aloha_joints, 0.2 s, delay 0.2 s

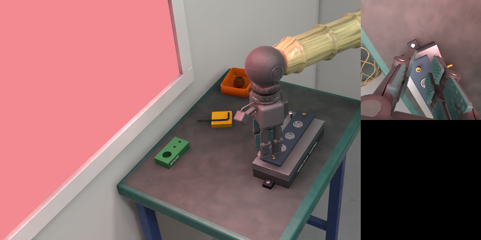R joints 107 19 91 95 107 94 -163, 690 104 917, 0 0 -100, 87 -50 0, 27. Torso joints 403. Camera 120 808 1746, 61 -48 -62, -69 -71 -13
[1.872, 0.328, 1.580, 1.665, 1.867, 1.649, -2.839, 0.24, 0.403]

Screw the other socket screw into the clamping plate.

[1.849, 0.333, 1.561, 1.685, 1.844, 1.622, -2.832, 0.16, 0.403]
